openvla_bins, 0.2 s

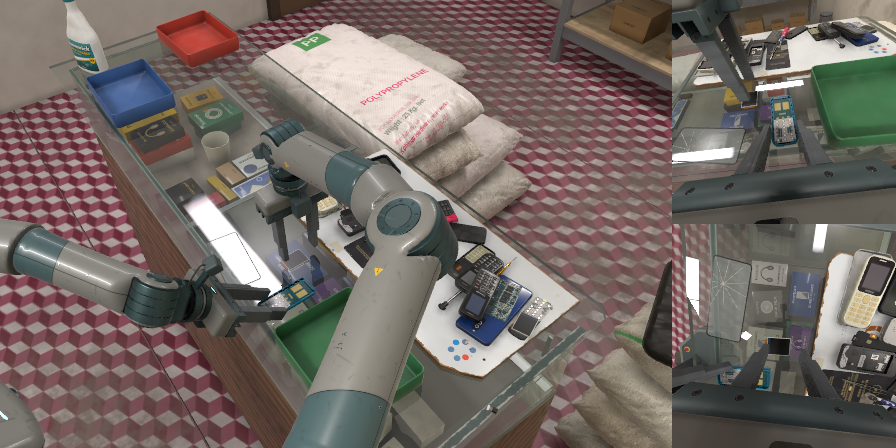R -75 44 1210, 4 69 72, 84 -41 35, 56. L -123 150 1138, 62 12 77, 60 56 -57, 46. Camera 934, -4 -69 -72

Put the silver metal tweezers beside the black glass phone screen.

143 115 120 129 161 162 104 128 128 128 128 128 128 72
